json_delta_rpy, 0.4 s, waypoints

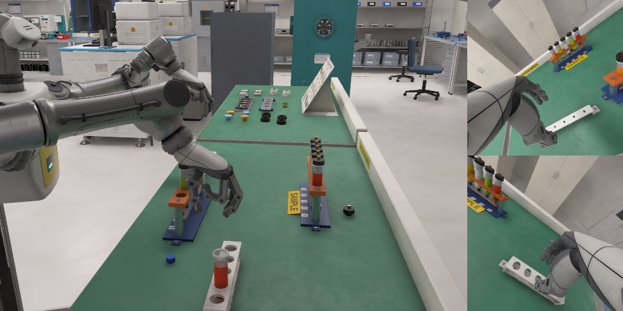R 521 -449 172, 0 0 -100, 94 -33 0, 41, tips 14 22 134, 26 79 135, 7 80 135, -11 43 71. L 559 192 223, 0 0 -100, -96 27 0, 69, tips 12 -8 134, 26 -93 136, 7 -94 136, -11 -44 71. Base. Camera 397 -1249 567, 19 92 -33, 98 -21 0

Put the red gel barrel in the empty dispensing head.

{"right": {"position": {"x": -1.2, "y": -83.5, "z": -26.0}, "rotation": {"roll": -0.1, "pitch": -0.3, "yaw": -0.3}, "grip": 0.39, "thumb": {"thumb_x": -0.4, "thumb_y": -0.2, "thumb_z": 0.0}, "index": {"index_x": -0.2, "index_y": -0.2, "index_z": 0.0}, "middle": {"middle_x": 0.0, "middle_y": 0.1, "middle_z": 0.0}, "ring": {"ring_x": 0.0, "ring_y": -0.5, "ring_z": 0.4}}, "left": {"position": {"x": 0.1, "y": 1.0, "z": -0.6}, "thumb": {"thumb_x": 0.0, "thumb_y": -0.3, "thumb_z": 0.0}, "index": {"index_x": 0.0, "index_y": 0.3, "index_z": -0.3}, "middle": {"middle_x": -0.1, "middle_y": 0.7, "middle_z": -0.1}, "ring": {"ring_x": 0.0, "ring_y": -0.5, "ring_z": -1.2}}, "base": {"forward": 0.0, "left": -0.4, "turn_left": 0.0}}
